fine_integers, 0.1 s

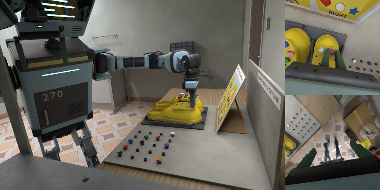R 418 -108 406, 0 0 -100, 0 -100 0, 110. L 548 477 121, 2 0 -100, 48 -88 1, 17. Base. Camera 1091 -239 440, -77 58 -28, 62 78 -10
41776,-10760,40642,-31410,0,-37,11000,54813,47657,12051,30367,7822,366,1740,0,0,0

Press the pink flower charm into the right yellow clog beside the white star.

41865,-10669,40751,-31416,1,-40,11000,54630,47559,12152,30365,7773,148,0,6,1,1
